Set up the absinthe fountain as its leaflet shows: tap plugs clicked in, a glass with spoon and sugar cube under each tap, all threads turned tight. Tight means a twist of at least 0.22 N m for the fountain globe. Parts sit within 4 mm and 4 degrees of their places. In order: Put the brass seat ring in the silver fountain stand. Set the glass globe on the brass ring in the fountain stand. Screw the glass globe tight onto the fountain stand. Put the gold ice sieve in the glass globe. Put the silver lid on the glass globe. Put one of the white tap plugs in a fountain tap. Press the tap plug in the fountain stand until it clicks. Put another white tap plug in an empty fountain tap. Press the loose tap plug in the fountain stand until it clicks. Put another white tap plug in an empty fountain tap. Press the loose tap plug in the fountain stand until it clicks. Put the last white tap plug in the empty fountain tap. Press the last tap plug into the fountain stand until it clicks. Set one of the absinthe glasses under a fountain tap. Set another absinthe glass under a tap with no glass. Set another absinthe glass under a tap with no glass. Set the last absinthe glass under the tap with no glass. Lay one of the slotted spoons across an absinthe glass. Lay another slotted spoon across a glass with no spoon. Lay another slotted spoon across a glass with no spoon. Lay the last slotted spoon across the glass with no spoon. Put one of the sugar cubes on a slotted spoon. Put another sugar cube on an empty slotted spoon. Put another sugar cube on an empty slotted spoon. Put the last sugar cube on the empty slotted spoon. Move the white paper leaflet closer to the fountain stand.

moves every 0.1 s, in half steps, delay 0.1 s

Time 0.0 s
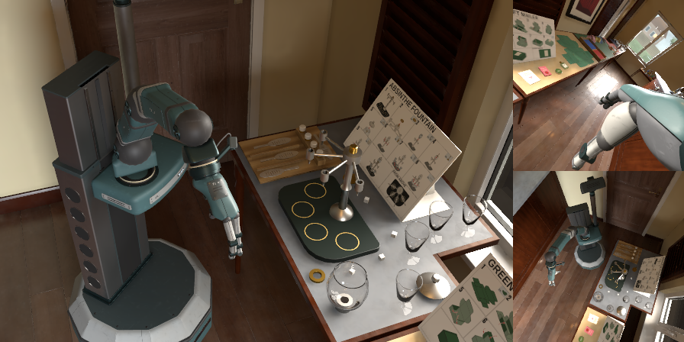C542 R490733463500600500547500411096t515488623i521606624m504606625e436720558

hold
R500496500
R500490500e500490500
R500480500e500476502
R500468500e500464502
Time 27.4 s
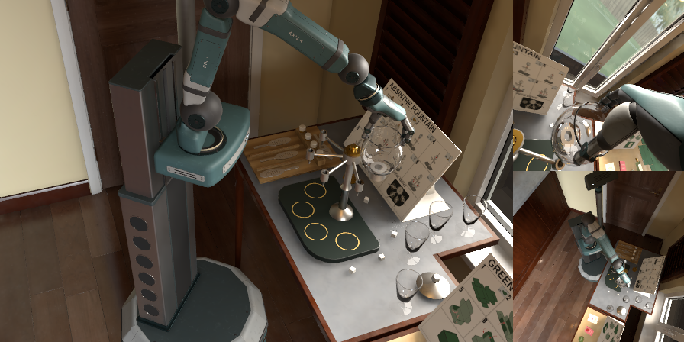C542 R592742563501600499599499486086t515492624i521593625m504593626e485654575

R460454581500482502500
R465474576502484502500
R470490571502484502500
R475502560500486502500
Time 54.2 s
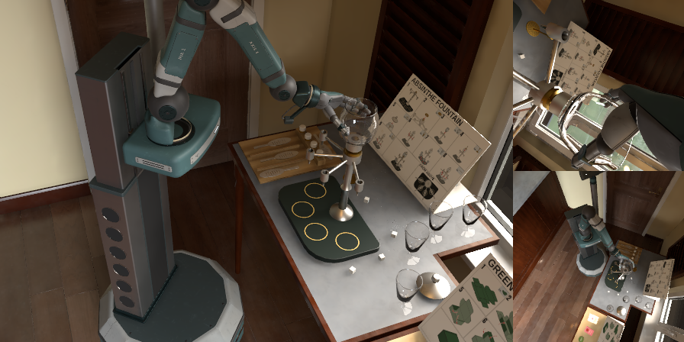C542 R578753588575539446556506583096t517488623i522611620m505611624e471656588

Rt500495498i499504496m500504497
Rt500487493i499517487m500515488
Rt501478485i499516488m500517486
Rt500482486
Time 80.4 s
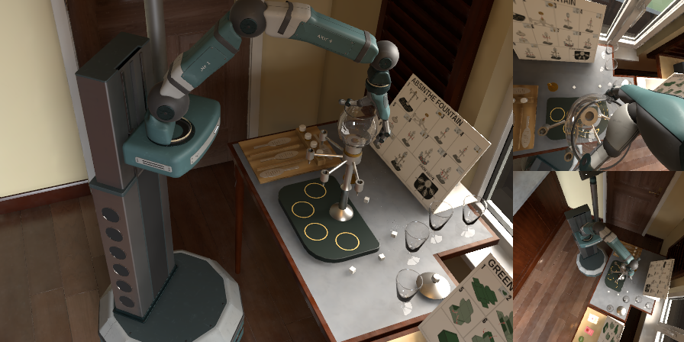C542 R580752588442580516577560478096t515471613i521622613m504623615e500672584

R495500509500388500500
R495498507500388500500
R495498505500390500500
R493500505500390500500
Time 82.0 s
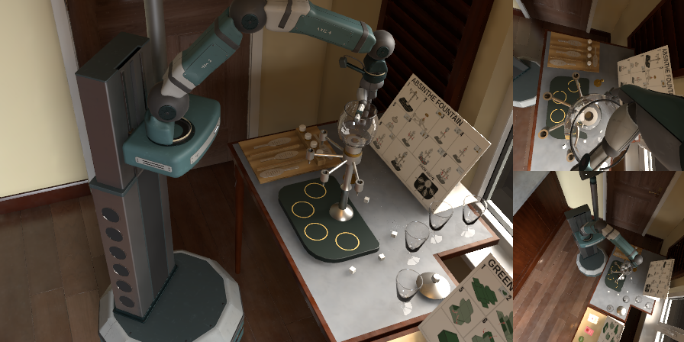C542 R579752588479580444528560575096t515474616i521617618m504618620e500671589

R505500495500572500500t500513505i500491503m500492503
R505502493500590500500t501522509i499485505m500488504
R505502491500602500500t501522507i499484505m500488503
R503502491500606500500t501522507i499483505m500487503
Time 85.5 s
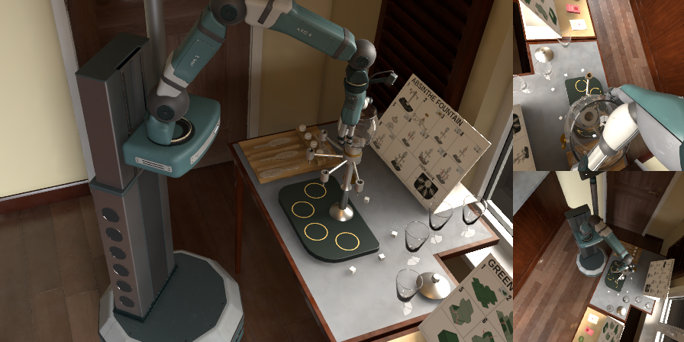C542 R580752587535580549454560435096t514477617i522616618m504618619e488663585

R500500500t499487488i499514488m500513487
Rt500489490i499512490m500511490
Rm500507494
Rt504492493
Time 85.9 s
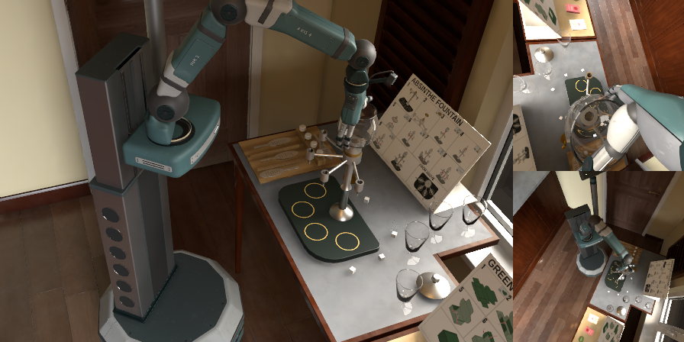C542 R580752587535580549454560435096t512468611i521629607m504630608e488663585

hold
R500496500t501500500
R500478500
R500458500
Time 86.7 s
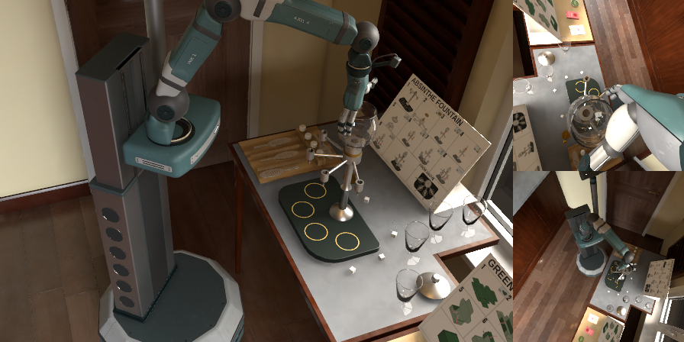C542 R580738587535580549454560435096t515464606i521630606m504631608e485661585

R476456500
R464460501
R458462500
R464468499
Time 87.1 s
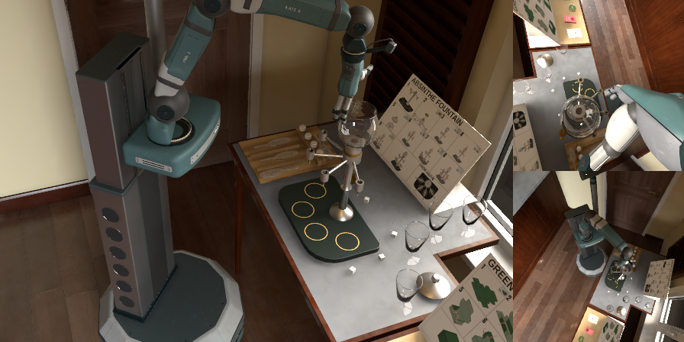C542 R574728587536580549454560435096t515464606i521630606m504631608e478659585

R480482499
hold
R500500500
hold
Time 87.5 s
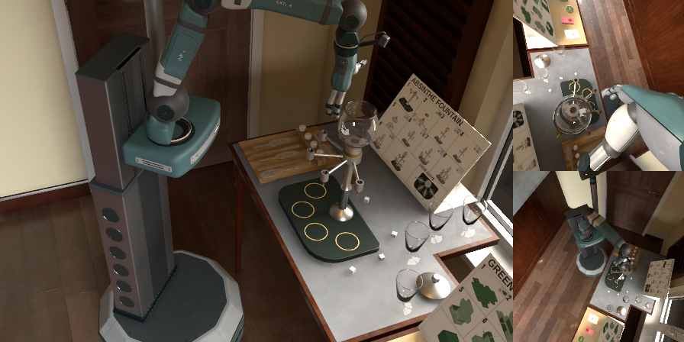C542 R570725587535580549454560435096t515464606i521630606m504631608e473657585

Ri500499501
Rt500502503i499496505m499490505
Rt504509509i497489511m499457507
Rt501517513i495485512m501426488
Rt500520513i495481512m502430469
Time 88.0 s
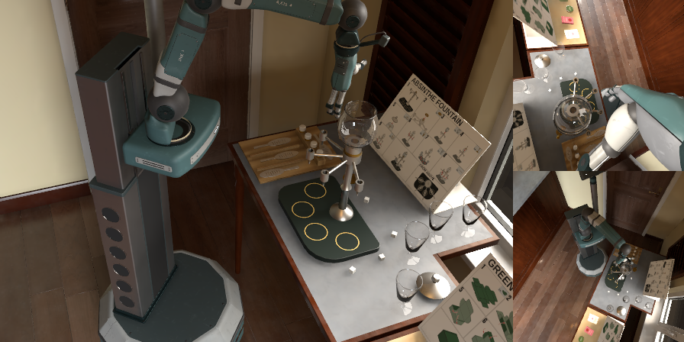C542 R570725587535580549454560435096t516466610i520627611m504616613e473657585

R500500500t501515509i497484508m501457464
Rt501509504m500485478
Rt499504502m501496491
Rm501498494
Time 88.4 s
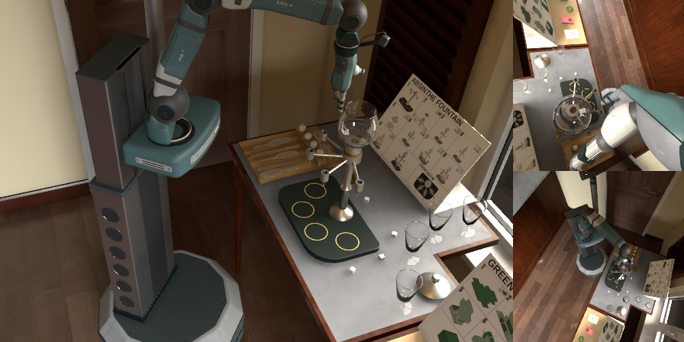C542 R570725587535580549454560435075t517486623i515607623m505545580e473657585

B499500498
B493500489
B482500474
R496498499 B470501457
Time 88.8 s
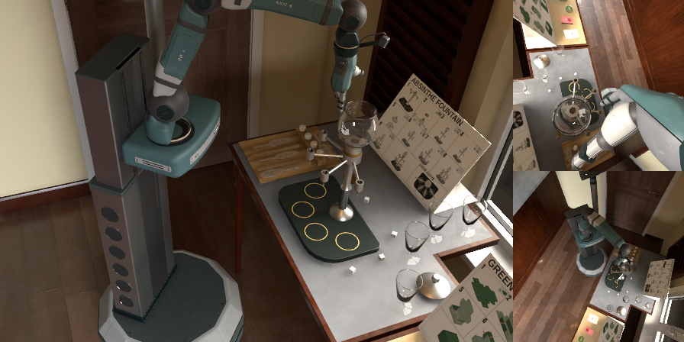C542 R569725586536580549453560435071t516488623i515605624m506544574e472657585

B462502444
R496498499 B456503436
B455503436
R500500500 B457502439
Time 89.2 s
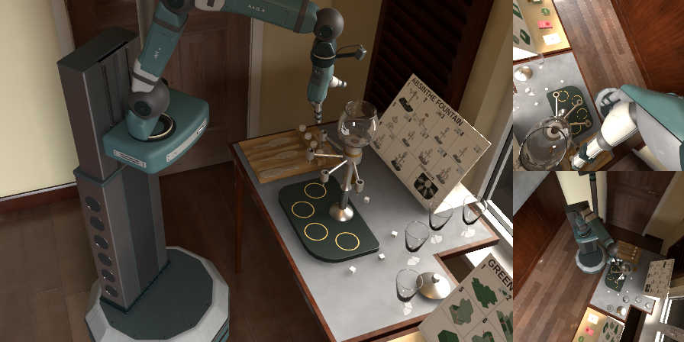C542 R552725570543580542443560444071t516488623i515605624m506543574e456657585

B463502448
B472501459
R504502499 B484501476
hold
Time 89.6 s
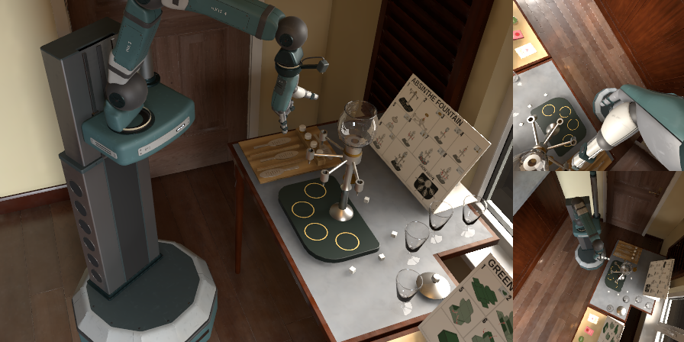C542 R532725558549580535435560454071t516488623i515605624m506543574e440657588

R504502501
hold
hold
hold
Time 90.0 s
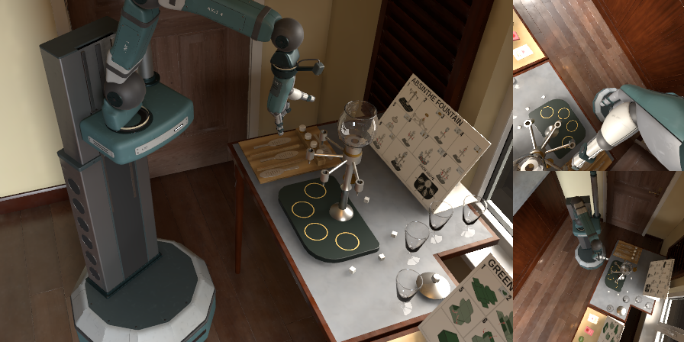C542 R531725557550580534435560454071t516488623i515605624m506543574e439657589

hold
R508506511500488498500t500504501i500497501
R516512524497472494500t500513501i500489501
R524516539495456491500i500489501
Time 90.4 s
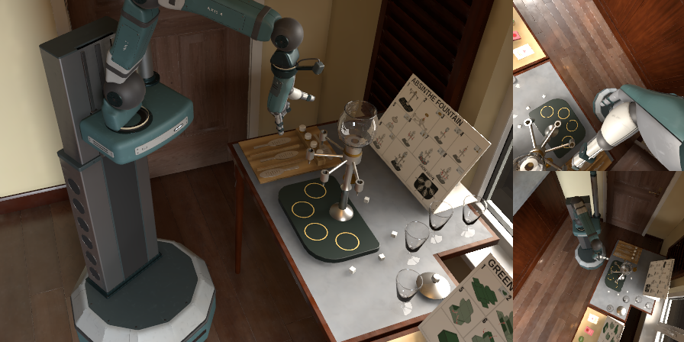C542 R531725558549580536437561452070t516489623i515605624m506543574e439657589

R534520550492442489500t500512500i500487500
R540522561490428485500i500488500
R543520570487420484500i500487500
R544514576485416484500t500502498i500487500
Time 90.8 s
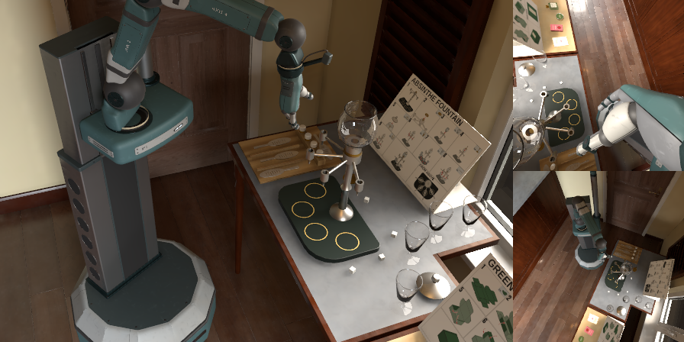C542 R538730569537578550468562428046t516505626i515588625m506543574e440657591

R543510581483416482500t500510500i500488500
R541506583481416483500t500512500i500495500
R539504583479418483500t500512500i500495500
R540508579479424483500t500510500
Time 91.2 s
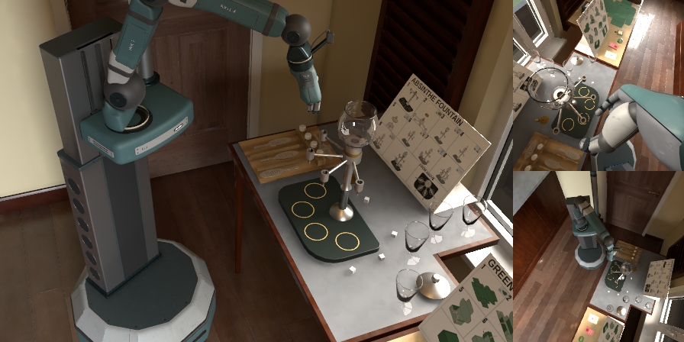C542 R546732587511582556526552419032t515512625i515574625m506543574e443657594

R540516575480430485500t500501500i500495500
R539528569481436485500t501513497i502483496m500500498
R542544564481440485500t500503499i500496499m500500501
R548564566480440485500t500516497i501488497m500500498
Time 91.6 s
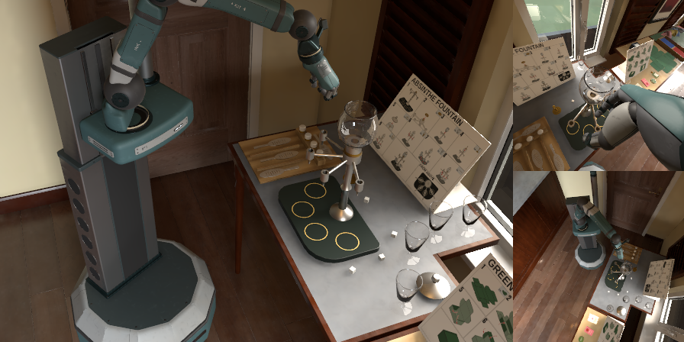C542 R553736601493589544571536439020t516521624i516567625m506543573e448659597

R554580565478440485500t499497501i498509502m500500501
R556594562478444485500i499508502
R555606558480446485500i499510502
R557612554480450485500t500497501
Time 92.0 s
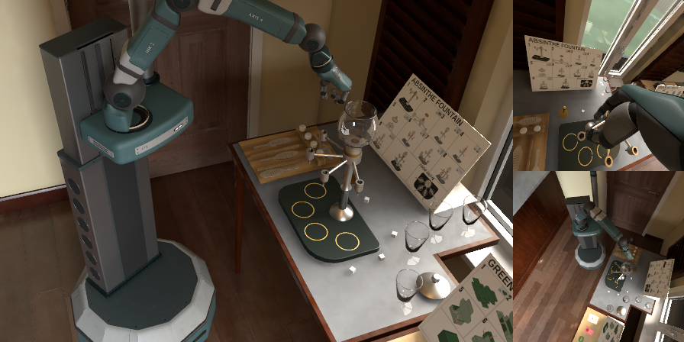C542 R564753614487596524594520472014t515526624i515567625m506543573e460666601

R556614550480456485500
R555616544481460485500
R553616543482462487500
R552618539482464487500
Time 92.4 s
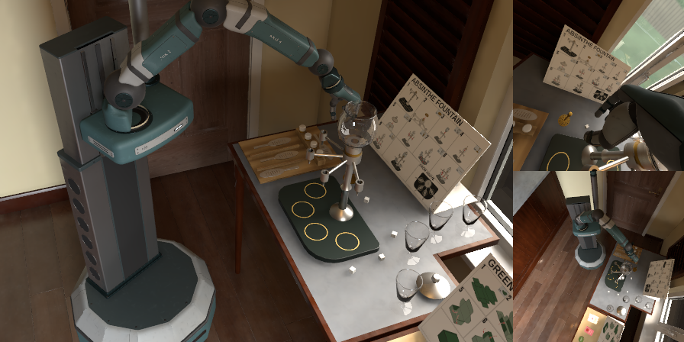C542 R576778624492600505600508505019t515523624i515571625m506543574e476679607

R550618537482466487500
R546610534484470486500
R541598528486474488500
R534580521489480492500
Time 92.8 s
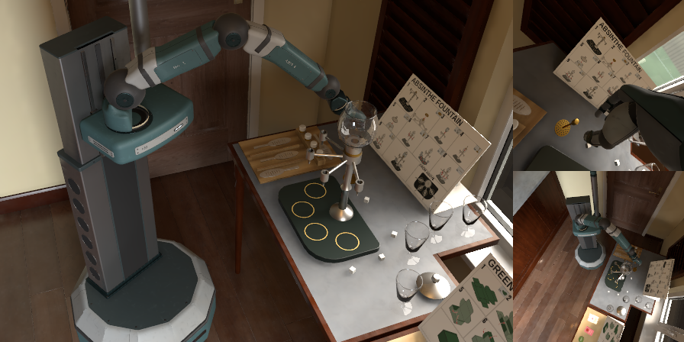C542 R587803632501600490595502530019t515523624i515571625m506543574e489699612

R524558515493486493500
R513530508497492494500
R503510504
hold
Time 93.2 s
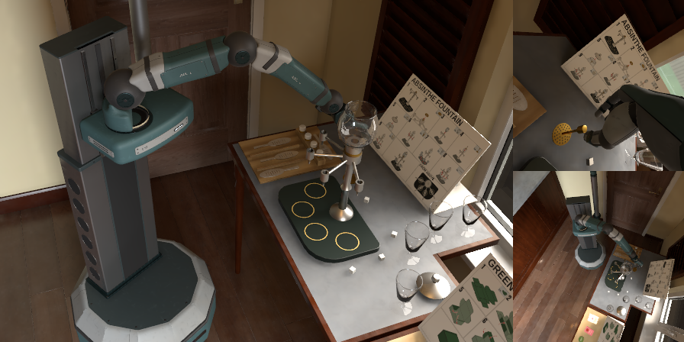C542 R593816635507599484592500540019t515523624i515571625m506543574e494712614

R500500500500500500500
hold
hold
R500508498
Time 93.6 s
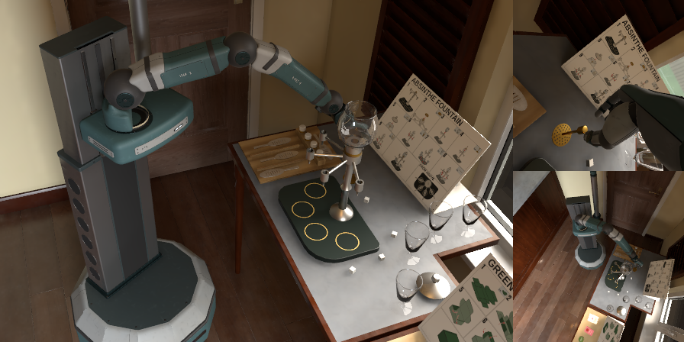C542 R593816635507599484591500541019t515523624i515571625m506543574e494712614

R499518496
R499526494
R499528494
R501526496
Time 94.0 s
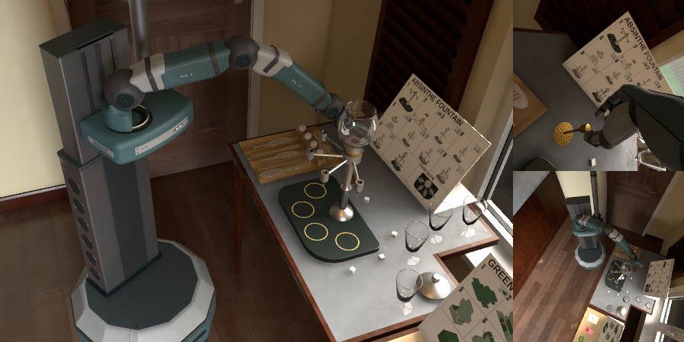C542 R593819634507598484591500540019t515523624i515571625m506543574e495715614

R501520496
R499516496
R500510498500500500500
R500508498
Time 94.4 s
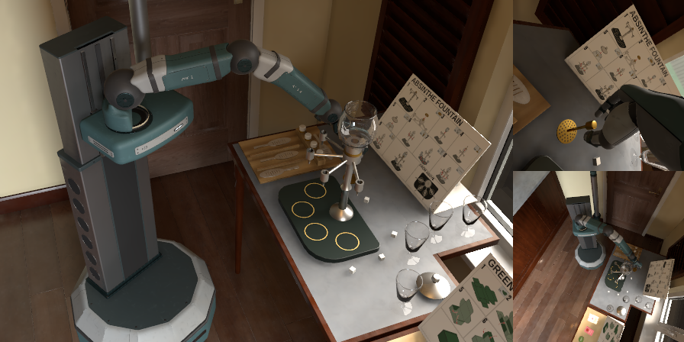C542 R593824634507598484592500540019t515523624i515571625m506543574e496718614

R500506498
hold
hold
R500500500
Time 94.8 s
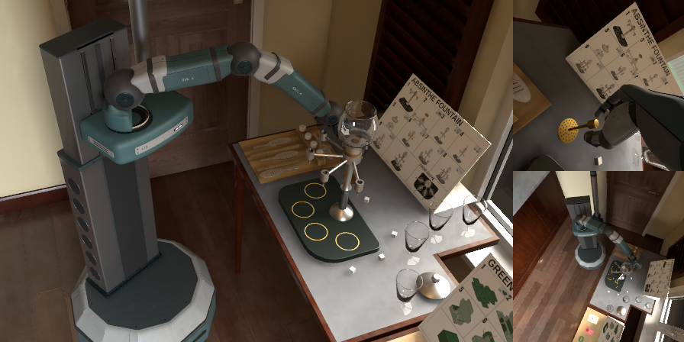C542 R593826633507598484592500540019t515523624i515571625m506543574e496719614

hold
Rt500506500i500495500
hold
Rt500506500i500495500
Rt500505500i500495500
Rt500504500i500495500
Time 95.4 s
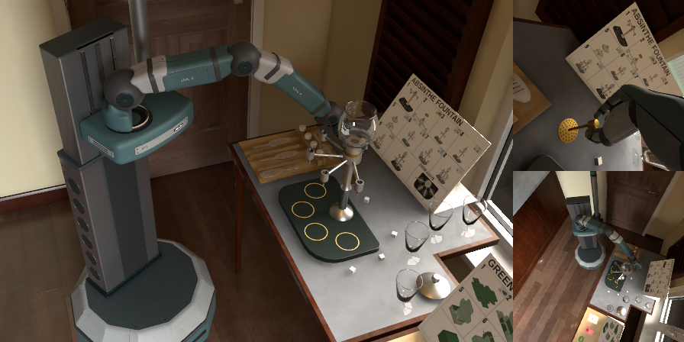C542 R593826633507598484592500540011t515529625i515566626m506543574e496719614

Rt500504500i500495500
Rt500505500i500494500
Rt500505500i501494500
Rt500502499i500498499
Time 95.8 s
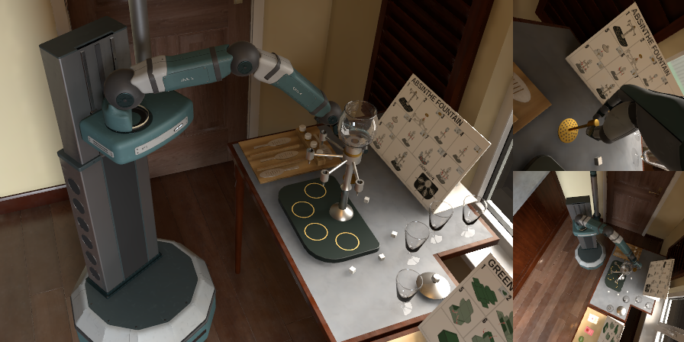C542 R593826633507598484592500540004t515533625i515561626m506543574e496719614

Rt501505498i501495498m500500499
Rt501510497i501491497m500500497
Rt501511497i502489497
R500496500m500500497
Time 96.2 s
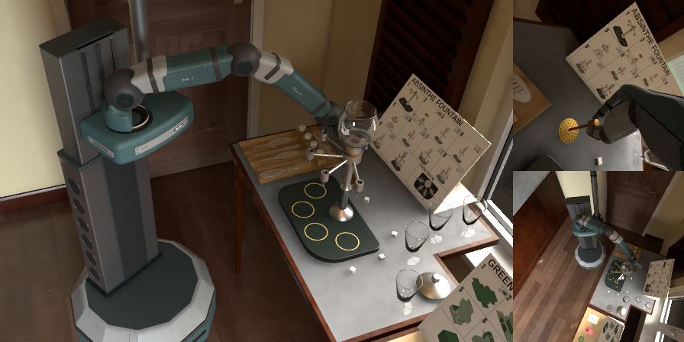C542 R593826633507598484592500540003t515533624i516560626m507544572e496719614

R500480500t501511497m500500497
R500458498m500500497
R499432492500502500500m500500497
R498410486
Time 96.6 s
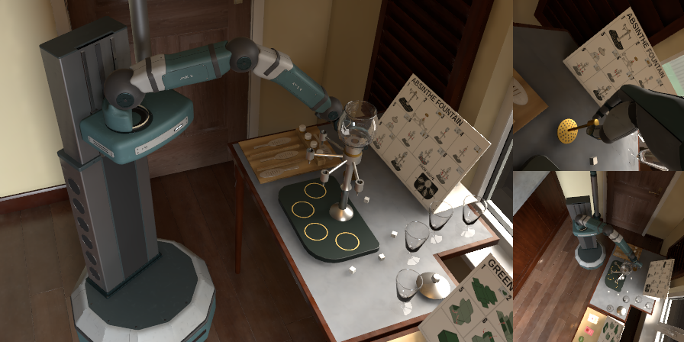C542 R593820633507598484592500540003t515534624i516559626m507544569e495716614

R499392478500504500500m500500497
R500380472500506502500
R499374468500506502500
R501372467500506500500i501489496m500500497
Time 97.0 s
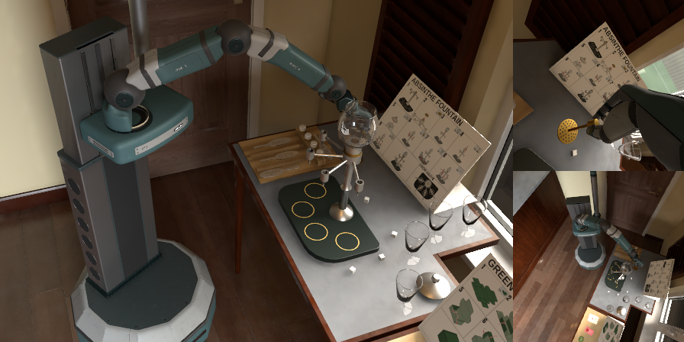C542 R593795628506599484593500537003t515534624i516559626m507544566e490701611

R501374467500506500500
R503374467500506500500
R505372469500506500500m500501499
R505372469502506500500
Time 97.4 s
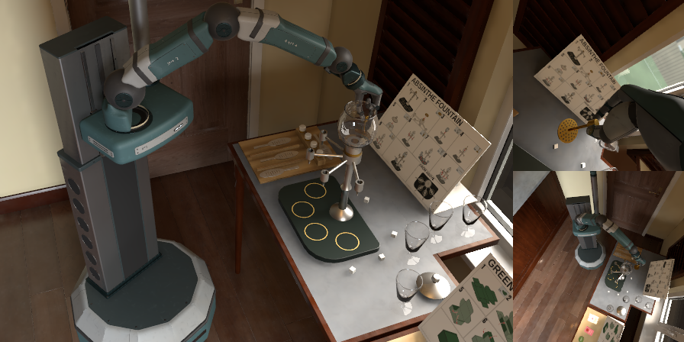C542 R594768621507599484594499533003t515534625i516559625m507544563e482687607

R503372469502506500500
R503372467500506500500
R501374465500506500500
R498378462500506500500
